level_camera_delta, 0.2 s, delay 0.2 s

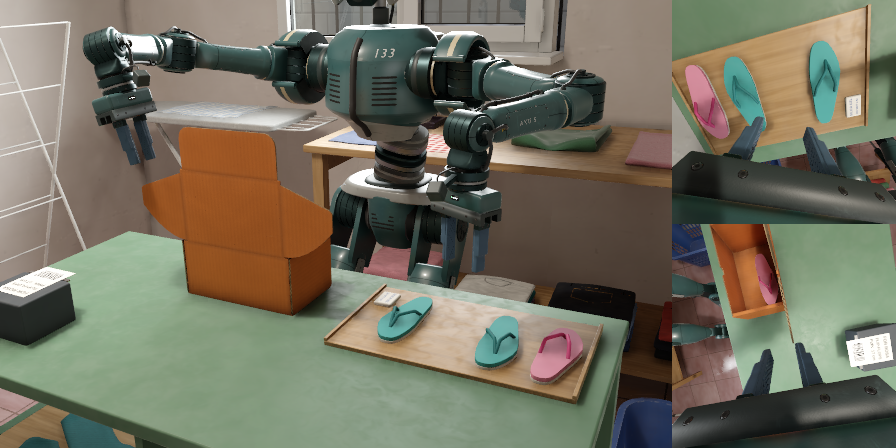R -378 303 1303, 25 96 -13, -47 0 -88, 32. L 195 432 1062, -1 100 0, -58 0 82, 56. Base. Camera 565, -1 33 95, 100 3 0

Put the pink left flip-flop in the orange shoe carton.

R500500500500500500500 L579507443500469499500 B500500500
